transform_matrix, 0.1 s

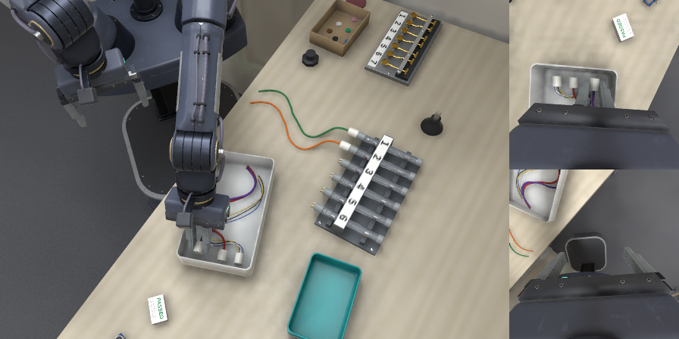R 427 -128 214, 0 0 -100, 0 -100 0, 110. L 675 -61 44, 35 -23 -91, -54 -84 0, 17. Camera 1018 -17 899, -47 12 -87, 35 94 -6
right matrix: 1.000 0.000 -0.002 0.427 0.000 -1.000 0.001 -0.128 -0.002 -0.001 -1.000 0.214; gripper: 0.110
left matrix: 0.764 -0.539 0.355 0.675 -0.488 -0.843 -0.229 -0.061 0.422 0.002 -0.907 0.044; gripper: 0.017

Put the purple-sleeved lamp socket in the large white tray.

right matrix: 1.000 0.000 -0.001 0.427 0.000 -1.000 0.000 -0.127 -0.001 0.000 -1.000 0.214
left matrix: 0.763 -0.538 0.357 0.676 -0.487 -0.843 -0.230 -0.062 0.425 0.002 -0.905 0.025; gripper: 0.000
